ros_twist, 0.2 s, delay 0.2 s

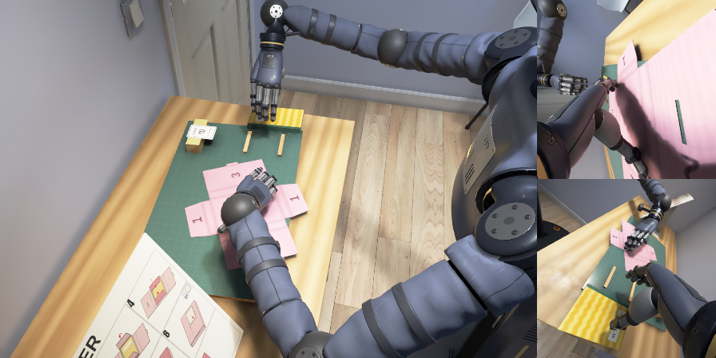R 578 -263 96, 0 0 -100, -14 99 0, 90, tips 15 -6 124, 21 99 125, 4 99 125, -13 99 122, -28 99 105. L 558 26 11, 54 -23 -81, 38 92 -1, 96, tips 17 37 106, 20 -130 107, 4 -130 108, -13 -131 104, -31 -125 83. Base. Camera 268 675 872, 23 -64 -73, -95 -32 -1

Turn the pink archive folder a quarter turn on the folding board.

right_twist: {linear: {x: 0.000, y: 0.000, z: 0.000}, angular: {x: 0.00, y: 0.00, z: 0.00}}
right_gripper: {position: 0.090}
right_thumb: {thumb_x: 0.000, thumb_y: 0.000, thumb_z: 0.000}
right_index: {index_x: 0.000, index_y: 0.000, index_z: 0.000}
right_middle: {middle_x: 0.000, middle_y: 0.000, middle_z: 0.000}
right_ring: {ring_x: 0.000, ring_y: 0.000, ring_z: 0.000}
right_little: {little_x: 0.000, little_y: 0.000, little_z: 0.000}
left_twist: {linear: {x: -0.002, y: -0.005, z: 0.001}, angular: {x: -0.01, y: 0.00, z: -0.48}}
left_gripper: {position: 0.096}
left_thumb: {thumb_x: -0.006, thumb_y: -0.001, thumb_z: -0.004}
left_index: {index_x: 0.000, index_y: 0.000, index_z: 0.000}
left_middle: {middle_x: 0.000, middle_y: 0.000, middle_z: 0.000}
left_ring: {ring_x: 0.000, ring_y: 0.000, ring_z: 0.000}
left_little: {little_x: 0.000, little_y: 0.000, little_z: 0.000}
cmd_vel: {linear: {x: 0.000, y: 0.000}, angular: {z: 0.00}}
